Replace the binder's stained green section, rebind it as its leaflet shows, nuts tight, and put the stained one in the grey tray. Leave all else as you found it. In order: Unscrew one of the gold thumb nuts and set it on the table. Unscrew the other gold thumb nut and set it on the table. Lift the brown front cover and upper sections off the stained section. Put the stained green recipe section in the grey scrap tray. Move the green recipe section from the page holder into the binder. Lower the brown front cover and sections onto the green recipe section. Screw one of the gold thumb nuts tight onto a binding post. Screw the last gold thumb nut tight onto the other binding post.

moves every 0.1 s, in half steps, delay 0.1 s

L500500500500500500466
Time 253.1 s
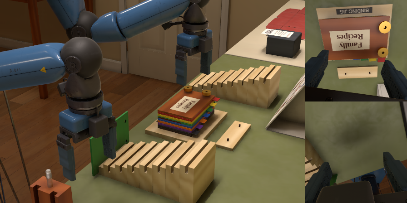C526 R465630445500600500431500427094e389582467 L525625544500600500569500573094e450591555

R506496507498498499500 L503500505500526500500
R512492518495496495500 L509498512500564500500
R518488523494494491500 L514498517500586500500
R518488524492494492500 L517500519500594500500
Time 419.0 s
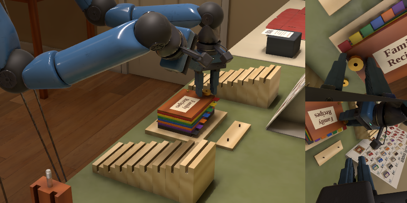C526 R524602513546558568532418548010e423594485 L536643557500600500408500462035e460585580

L500500500500478500500
hold
hold
hold
L500498500500508500500
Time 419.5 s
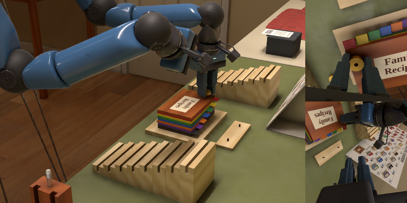C526 R524602513546558568532418548010e423594485 L536643557499600500417500445024e460585580

L500498500500550500490
L500498500500594500500
L500500500500612500500
L500500500498616500500
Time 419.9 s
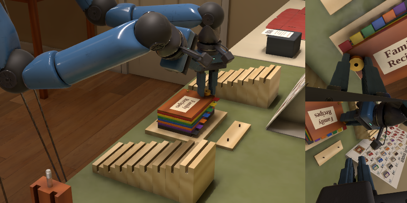C526 R524602513546558568532418548010e423594485 L536643557499600501402500479024e460585580

L498500500498616500500
L498498500500618500500
L498498500500618500500
L498500500500616500500
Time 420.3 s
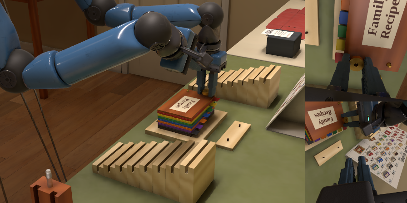C526 R524602513546558568532418548010e423594485 L536643557500600500422500563024e460585580

L498500500500616502500
L498500500500618502500
L498500500500618502500
L498498500500616500500
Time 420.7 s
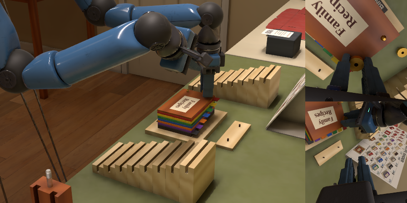C526 R524602513546558568532418548010e423594485 L536643557501600500501500600024e460585580

L498498500500616500500
L500500500500618500500
L500500500500618502500
L498500500500616500500
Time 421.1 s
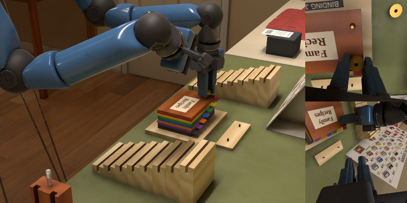C526 R524602513546558568532418548010e423594485 L536643557501600500579500562024e459585580

L498500500500616500500
L498500500500616500500
L498500500502618501500
L498498500502618501500
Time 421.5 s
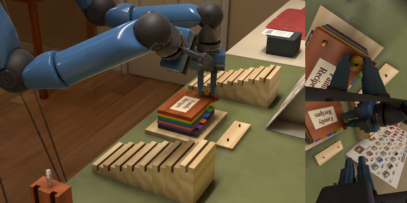C526 R524602513546558568532418548010e423594485 L536643557501600499597499477024e459585580

L498498500500616502500
L498500500500618500500
L499500502500618500500
L499500502500608500500
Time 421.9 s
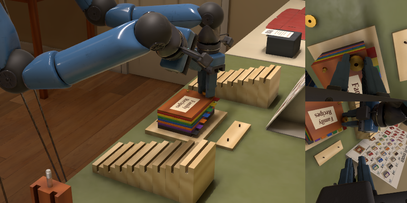C526 R524602513546558568532418548010e423594485 L536643556500600500543500410024e460585580

L499500502500566500500
L500498500502524500500
hold
hold
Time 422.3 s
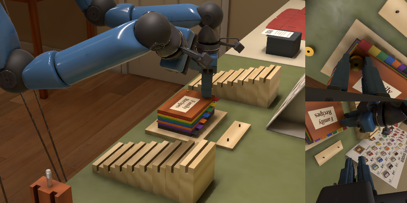C526 R524602513546558568532418548010e423594485 L536643556500600499492499400024e459585580

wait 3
L500496502
hold
hold
L499498502500500500515
L499498502500500500511
